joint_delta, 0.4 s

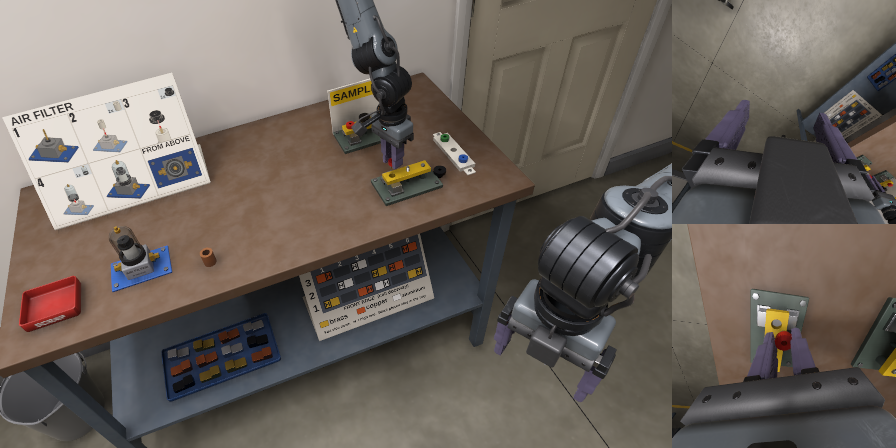R joints 2 69 -88 101 -5 -32 -76, 68 -385 88, 0 0 -100, -20 -98 0, 23. L joints 11 -2 -14 91 1 -103 13, 483 141 282, 0 0 -100, 0 -100 0, 94. Torso joints 787. Base. Camera 839 173 882, -48 -49 -73, -63 77 -10

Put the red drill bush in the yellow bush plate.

R512477508480479495497477 L500500501500500500500500 B500500500
